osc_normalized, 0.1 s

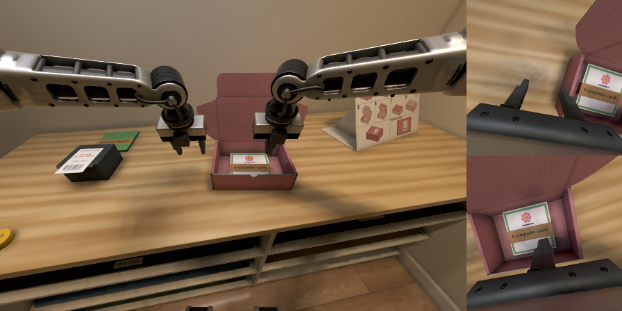R 489 -105 119, 27 0 -96, 0 -100 0, 0. L 497 128 110, 30 2 -95, 6 -100 0, 60. Base. Head 0 40. Camera 125 0 402, 76 0 -64, 0 -100 0

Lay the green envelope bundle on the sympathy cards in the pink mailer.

[-0.007, 0.019, -0.001, 0.000, 0.000, 0.000, 1.00, 0.077, 0.161, -0.010, 0.002, -0.022, 0.039, -0.09, 0.000, 0.000, 0.000, 0.000, 0.000]
